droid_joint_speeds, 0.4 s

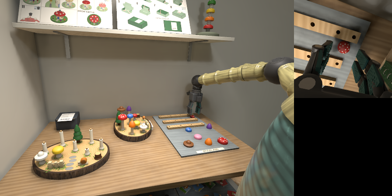R joints 111 43 43 59 -59 -72 15, 915 -548 63, 0 0 -100, -18 -98 0, 57. Torso joints 599. Base. Camera 99 239 480, 86 -42 -29, -42 -90 4

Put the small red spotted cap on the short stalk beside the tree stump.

[-0.03, 0.00, -0.01, 0.00, 0.01, 0.04, 0.02, 0.49, 0.000, 0.000, 0.000, 0.000]
